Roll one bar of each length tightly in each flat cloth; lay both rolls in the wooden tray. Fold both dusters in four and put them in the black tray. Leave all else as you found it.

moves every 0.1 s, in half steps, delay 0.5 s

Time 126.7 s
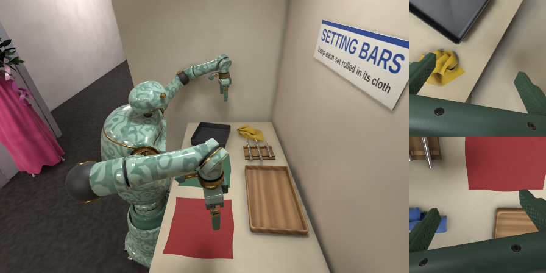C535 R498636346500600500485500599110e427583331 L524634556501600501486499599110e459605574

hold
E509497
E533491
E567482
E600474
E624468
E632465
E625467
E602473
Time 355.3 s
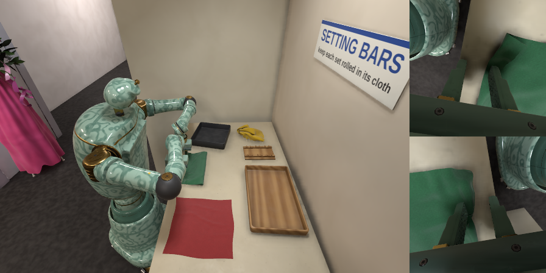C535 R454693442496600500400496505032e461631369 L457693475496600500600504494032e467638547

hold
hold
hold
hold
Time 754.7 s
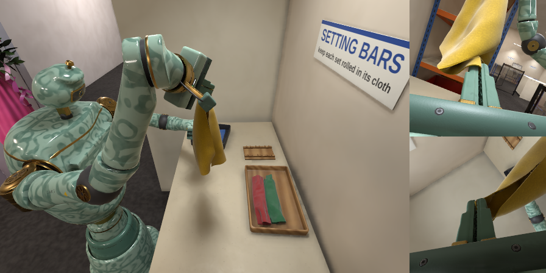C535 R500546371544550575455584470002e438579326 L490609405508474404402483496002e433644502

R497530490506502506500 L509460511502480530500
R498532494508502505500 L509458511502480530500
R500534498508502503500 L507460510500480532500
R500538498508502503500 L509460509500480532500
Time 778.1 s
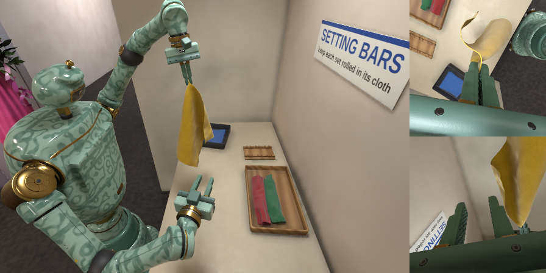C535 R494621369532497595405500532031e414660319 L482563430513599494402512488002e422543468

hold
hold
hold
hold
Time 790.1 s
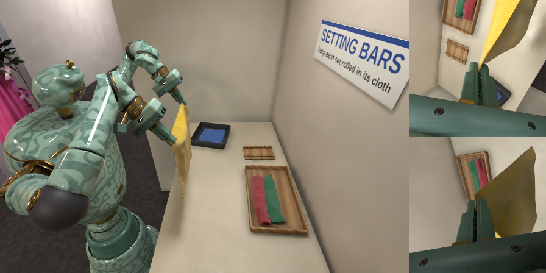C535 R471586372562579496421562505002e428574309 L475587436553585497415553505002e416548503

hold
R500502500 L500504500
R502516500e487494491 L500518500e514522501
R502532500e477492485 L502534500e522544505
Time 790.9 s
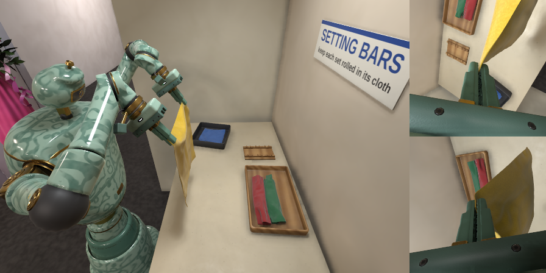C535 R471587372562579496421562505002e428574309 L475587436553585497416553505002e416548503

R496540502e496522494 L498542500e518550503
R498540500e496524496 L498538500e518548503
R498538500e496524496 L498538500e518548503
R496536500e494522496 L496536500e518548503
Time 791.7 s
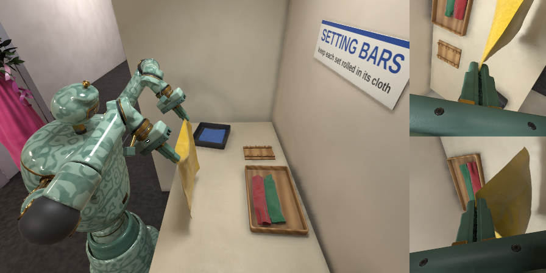C535 R472606372562579496421562504002e423580305 L476606436553585497415553505002e425569505

hold
hold
hold
E500504
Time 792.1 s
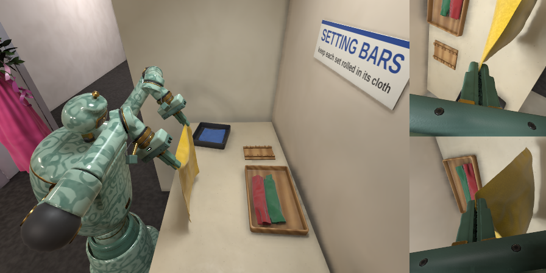C535 R472612372561579496421561504002e422583305 L475612436553585498415553505002e428578506

E500522
E500547
E500566
E500564
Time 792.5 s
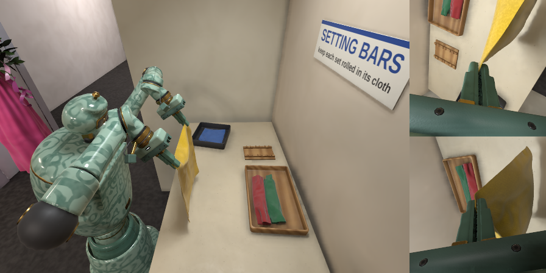C535 R471611372561579496421562504002e421582305 L475612436553585498416553505002e428578506

L498498500 E500543
hold
hold
hold
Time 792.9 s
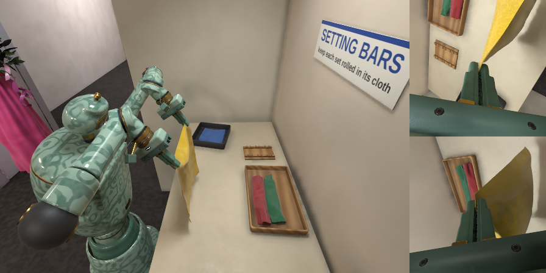C535 R471611372561579496421562504002e421583305 L475612436553585498415553505002e428578506

hold
hold
hold
R502522496502498500500 L502522504498500500500
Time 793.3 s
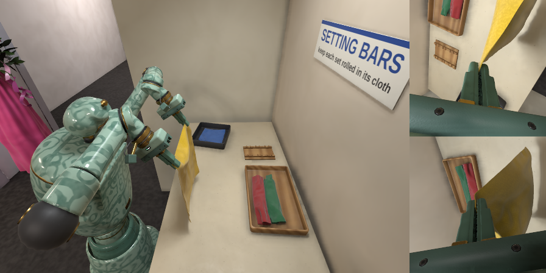C535 R471612372561579496421561504002e421583305 L475612436553585498415553505002e428578506

R506544494502498502500 L506544506
R512554493500500504500 L514554505
R516550493500500504500 L518550505
R526542494500500504500 L528544504498500500500
R536534494500500506500 L538534500
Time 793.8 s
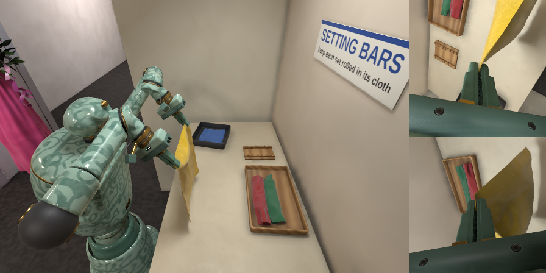C535 R471612372561579496421562504002e421582305 L475612436553585498416553505002e428578506

R546526495 L548524499500500502500
R552520495500500504500 L550518497
R552516497 L550516497500500502500
R550516497500498504500 L552516497
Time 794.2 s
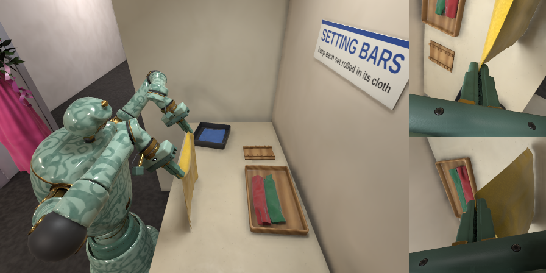C535 R474623371559580497420559504002e424588303 L478623437553585497415553504002e431583508

R550516497500498504500 L550518499500500500500
R550520495500500504500 L548520497500500500500
R548524495 L546522497500500502500
R546526497500500504500 L546526497
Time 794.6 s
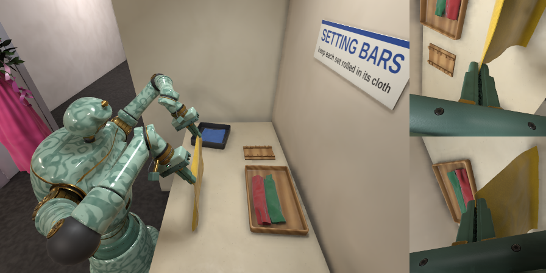C535 R486629370556583497417556505002e431595304 L490628437551586497414551504002e437588506

R544530497 L544530497500500502500
R542532497500500504500 L542532497500500504500
R538534498500500504500 L540536497
R538536498500500504500 L538538498498500502500
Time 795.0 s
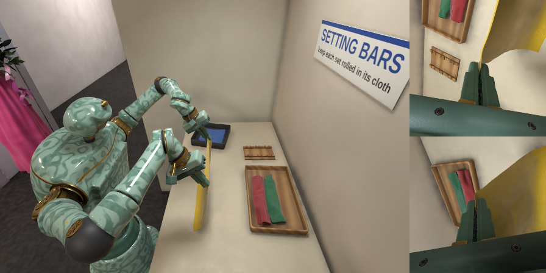C535 R496633369553585497415553505002e435600307 L501633436550587497413550504002e442591502

R536540498500500504500 L536540498498500502500
R534540498500500504500 L534540498500500502500
R532542498500500504500 L532542498500500502500
R530544498500500504500 L530544498500502502500
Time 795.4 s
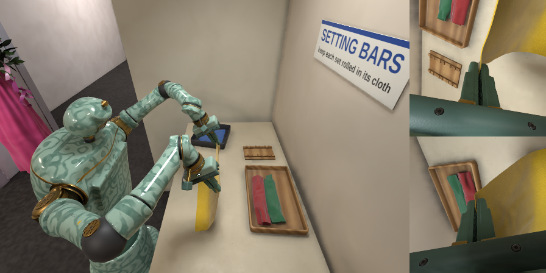C535 R505639369550587498414550505002e439604309 L509639436547588498412547504002e445594499

R528546498500500504500 L528544498500500502500
R526546498500500504500 L526546498500500502500
R526546498 L526548498500500502500
R524542498500500502500 L524544498500500502500
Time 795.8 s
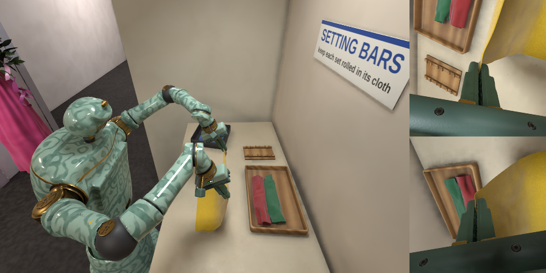C535 R513648369547588498412547505002e443610312 L517648435545589497411545504002e450600496

R514526499 L514526499
hold
hold
hold
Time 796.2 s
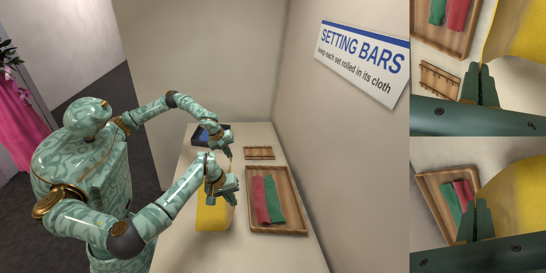C535 R519658369544590498410544505002e446616316 L523658435543590497410543505002e453606493

hold
hold
R500498498
hold
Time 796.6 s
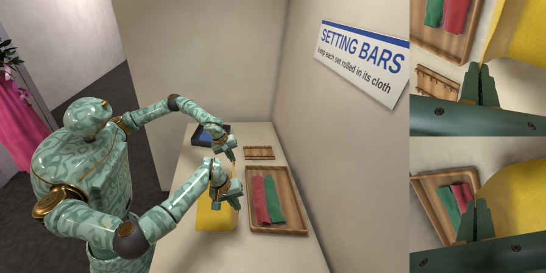C535 R522662368543590498410543505002e447620317 L526663435542591497410542505002e455609491

hold
R498498500500500502500
R498498500
hold
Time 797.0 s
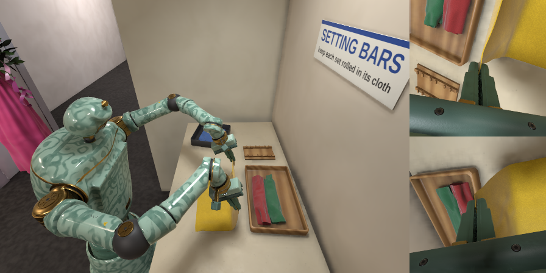C535 R522662368543590498410543505002e447620317 L526663435542591497410542505002e455609491

hold
R482504499500498496500 L476504500500498496500
R464510496499496492500 L456508499499496492500
R454512495499496492500 L444508500499496492500
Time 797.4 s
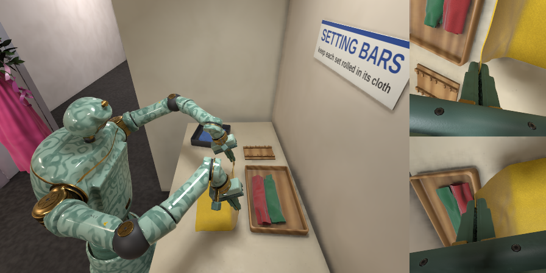C535 R522662368542591498410542505002e447620318 L526663435542591497410542505002e455609491

R456512495499496492500 L446508500501496492500
R458516497499496492500 L450514499501496492500
R458520499499496492500 L450520499499498492500
R456522499499498492500 L452522501499498492500
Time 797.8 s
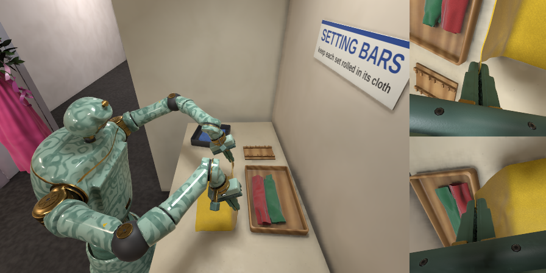C535 R518663368545589499411545504002e446621314 L522664435545589498411545503002e454609494

R456526501497500492500 L454526501499500490500
R458530499497500490500 L456530501501500490500
R460534499499500490500 L458532501501500490500
R460536501499500490500 L460536501499500490500
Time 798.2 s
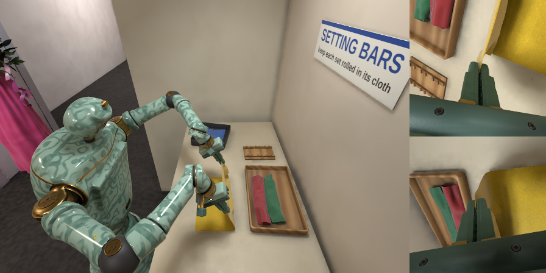C535 R509667367551586500414551502002e442622306 L511667434551586499414551501002e452608499

R462538500499500490500 L462536500499500490500
R464540502497500490500 L464538502499498490500
R466542500497500492500 L466540502501498490500
R468542498499500492500 L466542502501500492500
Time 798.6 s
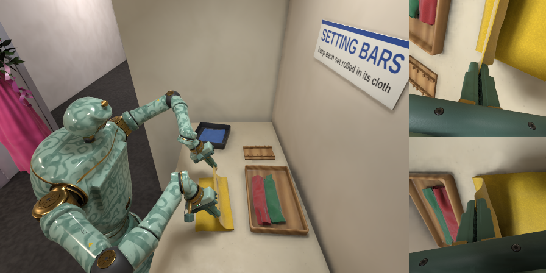C535 R502672367557583500417556501002e439625302 L503672434556583499417556501002e451610502

R470540500499500492500 L470540500499500492500
R480526499500500494500 L480524499500500494500
L492508501
hold
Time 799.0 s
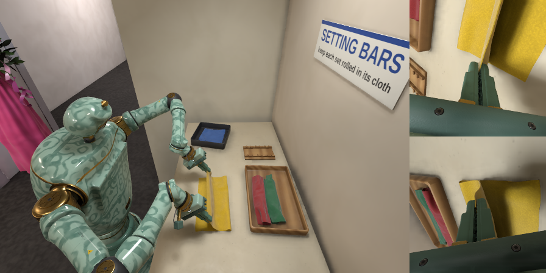C535 R494680367562578500422562501002e437630299 L495680434562578499422562500002e451613503

hold
hold
R496504500 L498504500
R494508500500500498500 L494508500
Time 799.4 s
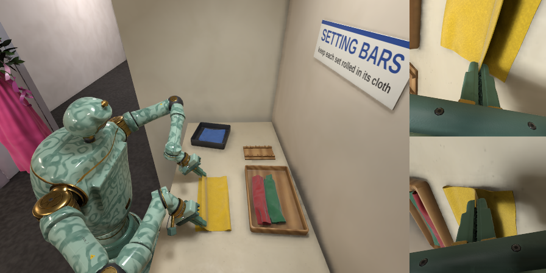C535 R489687367566575500425566501002e436635297 L490687434566575499425566500002e453617501

R492512501 L494510500500500498500e503498490
R494512498e500502502 L494510500e503494490
R494510498498500498500 L494510500500500498500e503490484
R494508500 L494510500e503486482
R494506500500500498500 L496506500502500498500e503488488
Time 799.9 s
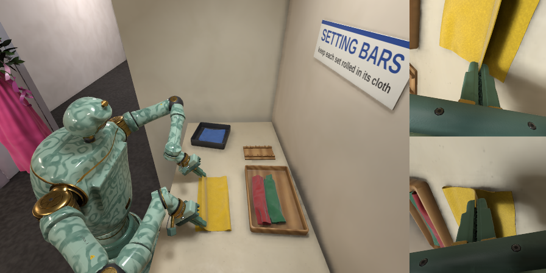C535 R488688367566575500425566501002e436636297 L489688434566575499425566501002e453617501

Le502494494
hold
hold
R502498500500500500510 L500498500500500500510
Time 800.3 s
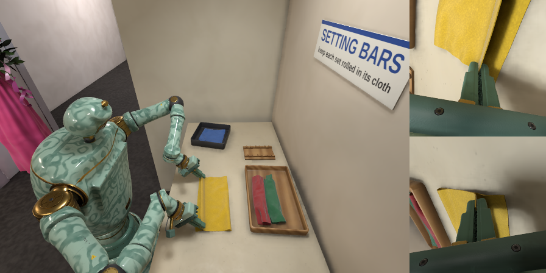C535 R487690367567574500426567501002e436636297 L489690434567575499425567500002e454616499

R504496500 L502496500
R504494500 L504494502
R504494500 L504496502
L504496500
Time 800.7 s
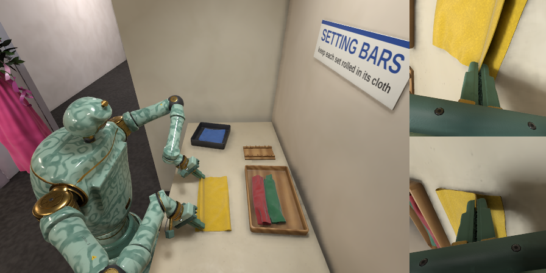C535 R487691367567574500426567501002e435637297 L488691434567574499426567501002e454614497

R500496500 L500496500
R492496501 L492494501
R484492501 L484492501
R478492501 L478492501
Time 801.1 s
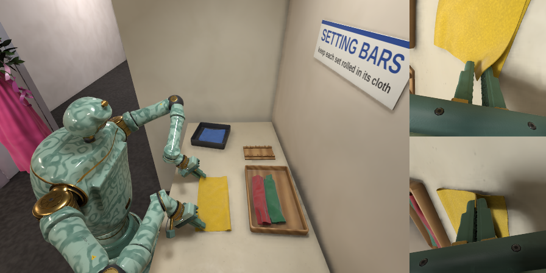C535 R488690367567574500426567501002e436637297 L489690434567574499426567501012e454614498

R476492502 L476492502
R474490502 L474490502
R470484504 L472484502
R472474504 L472472502
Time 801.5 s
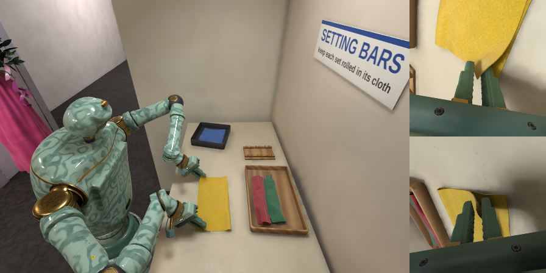C535 R487690367567574500426567501012e435636297 L488689434567574499426567501012e454614498

R476466502 L476466502
R486474501 L484476501
R494490500
L500498500
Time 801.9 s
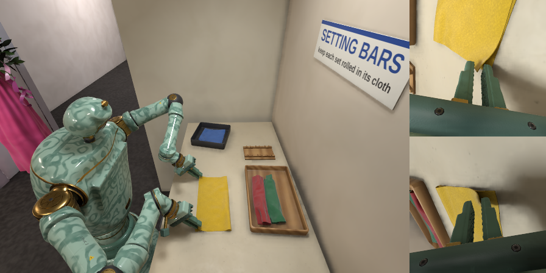C535 R481687368567574500426567501012e435635296 L483687435567574499426567501012e453611498

hold
R500498500500502500503 L500498500498498500503
R502494502506510502500 L510494497495490508500
R506492504512516505503 L520490493489480519503
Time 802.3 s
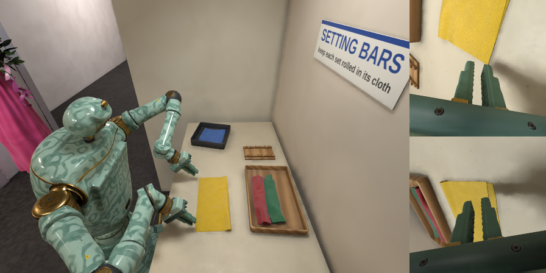C535 R478682368567574500426567501012e435632296 L479682435567574499426567501012e452608498

R506492504517520509500 L523488490485476523500
R506492502517520509503 L521488491485476523503
R506490502516520507500 L523486490485476523500
R506490504514522507500 L523486488486476525500
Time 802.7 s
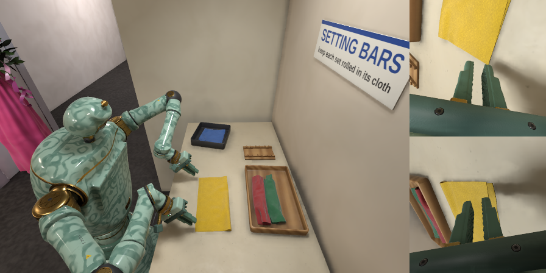C535 R478682368567574499426567502015e435632296 L479682435566575499425566499015e452608499

R506492506515522509500 L521488489485476523500
R506492506517520509505 L519488487487476523505
R504494506516520507500 L519490485487476523500
R504494506516520507500 L519492481487474523500
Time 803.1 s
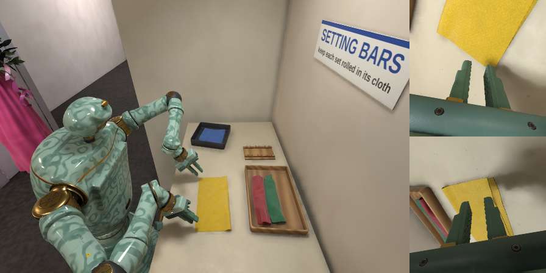C535 R480681368562578499424561521019e436631297 L485680433553585502417552480019e452610500

R505494510516522507500 L517494481489474521500
R503494512516524507505 L515496481491472519504
R501498516516528505500 L515496477495470516500
R501500520516530505503 L512498475497468516500
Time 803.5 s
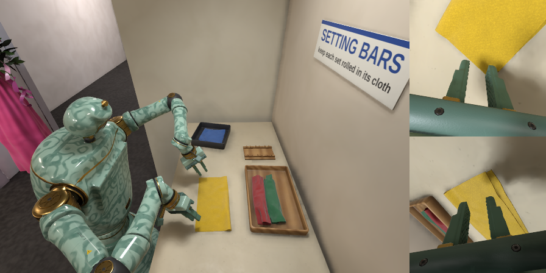C535 R481679369557582499425553539024e437629298 L489677430537593501415535460024e453612499

R501502522516530505500 L512502475499468514500
R498502524516530505500 L510502473499466514504
R498504524516530505500 L508504471499466514500
R498504526516530505505 L508506469499468514500
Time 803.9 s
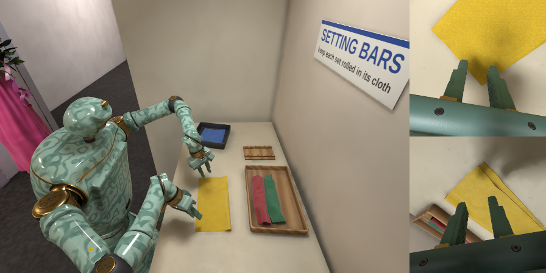C535 R482678371553585500430543557029e438628300 L493676426523597500421518441028e455614494

R498504526516530503500 L508506467501468514500
R498502524516530503503 L508504467501466514504
R498502524516530505500 L508504467499466514500
R500504524516530505503 L508506467499468514500
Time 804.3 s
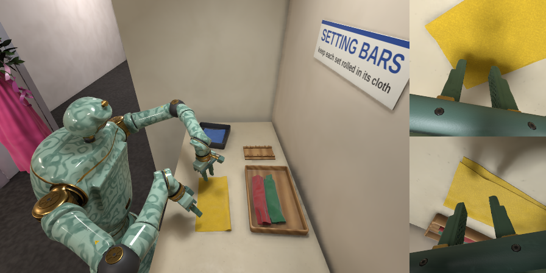C535 R482679376549587498444533576032e441627305 L496677421511599503436510424032e458615485

R500506526516530505500 L508506469499468514500
R498506526516528505500 L506508468499468514504
R498510534516528505500 L506512468501468512500
R501518548514528505500 L504520466501470512500
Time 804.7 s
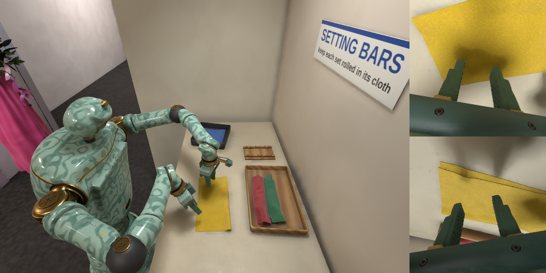C535 R482680381546589498462521590040e445626310 L498678414499600504456504410036e460618474

R504532566512528505500 L502532466503472510500
R505538576510524505500 L500538470504476506500
R501526552506514504500 L499526480502486502500
L497508492500496500500
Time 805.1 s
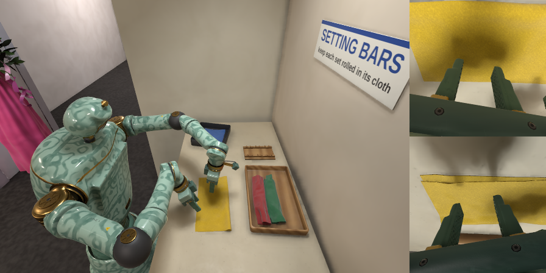C535 R482682387542591499482509598043e447625315 L500680407488599502479499402040e461621463

R498500502 L498500498
hold
hold
R498504498
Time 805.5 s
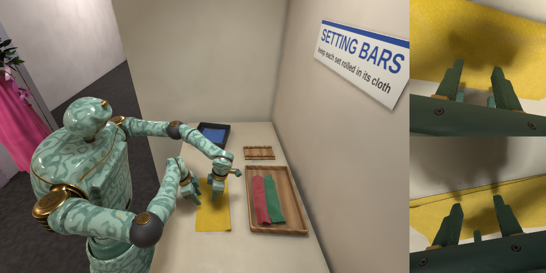C535 R483689401537593499501500600043e452628330 L500687400481598501498500400040e459628450

R498508496
R498512496
R498512498
hold
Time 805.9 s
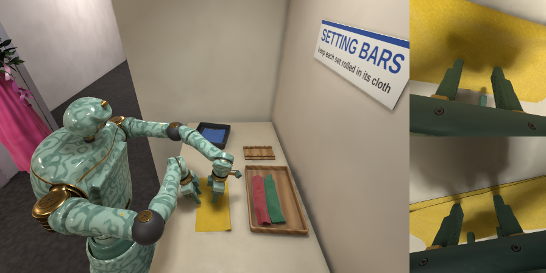C535 R483689401538593500501500600043e452629330 L500687400481598501498500400040e459628450

R498500500
hold
hold
hold
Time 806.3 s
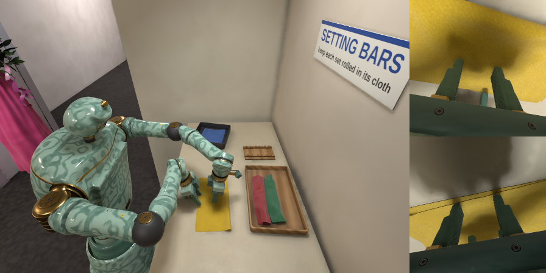C535 R483691401538593500501500600043e452630329 L500687400481598501498500400040e459628450

R500502500
R498504500
R498504500
R498504500
R498506500
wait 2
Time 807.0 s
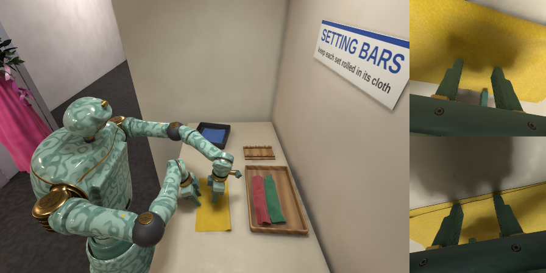C535 R483692401538593500501500600043e452631329 L500687400481598501498500400040e459628450

R498506500500500500495
hold
hold
R498504500
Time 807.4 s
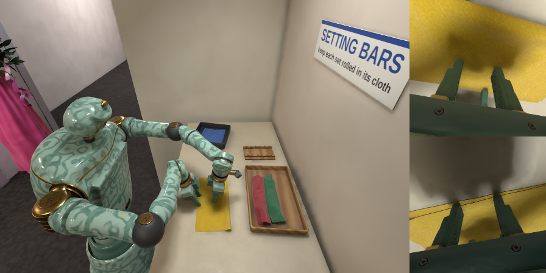C535 R483692401538592500501500600043e452631329 L500687400481598501498500400040e459628450

R498504500500500502495
hold
R500504500500500500494
hold
R498506500500500500496
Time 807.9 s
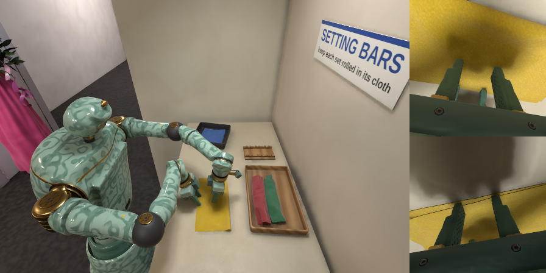C535 R482692401539592500501500600039e452631329 L500687400481598501498500400040e459628450

hold
R498504500500500502494
hold
R500504500500500502495
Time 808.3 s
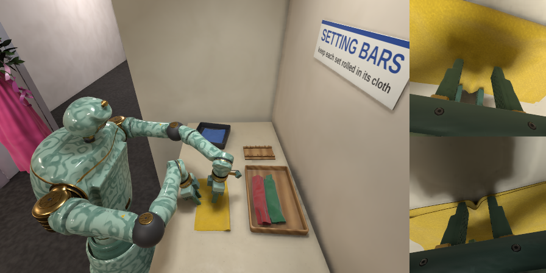C535 R483692401538592500501500600028e452631329 L500687400481598501498500400040e459628450

hold
R498504498500500500495
hold
R498506500500500500497
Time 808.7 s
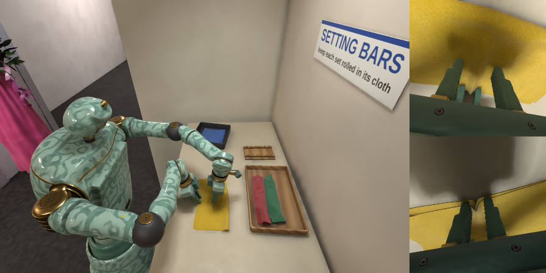C535 R482692401538592500501500600018e452631329 L500687400481598501498500400040e459628450

hold
R498504500500500500497
hold
hold
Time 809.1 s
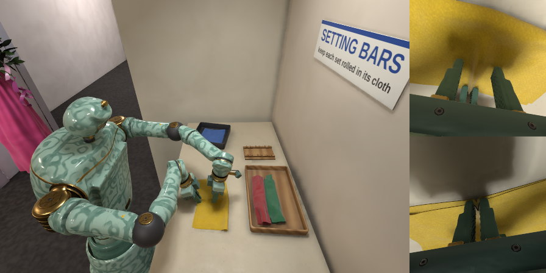C535 R483692401538592500501499600008e452631329 L500687400481598501498500400040e459628450

R498506500500500502500
hold
R498504500
hold
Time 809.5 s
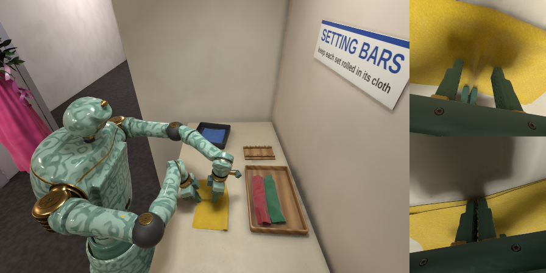C535 R483692401539592500501499600004e452631329 L500687400481598501498500400040e459628450

hold
R498500500 L498502500
R498494500 L500508498
R500490500 L500510498
R500488500 L498508498
R498488500 L498508500
R498488500498500502500 L498510500
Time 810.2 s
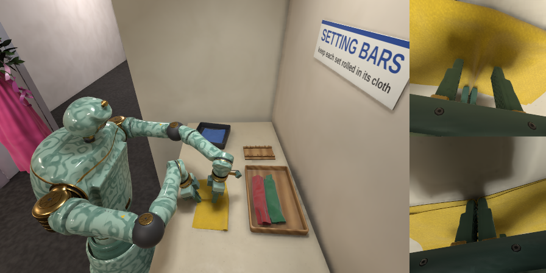C535 R482692401538592500501499600004e452631329 L500687400481598501498500400040e459628450

R498488500 L498510498
R498488500 L498508498
R498492500
R500496500 L500502500
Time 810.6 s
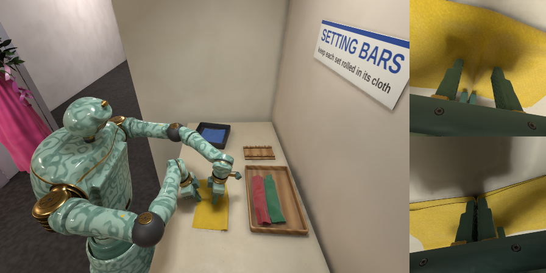C535 R483691401538593500501499600004e452630329 L500689400481598501498500400040e459629450

L500500500
hold
hold
L498498500500500500492
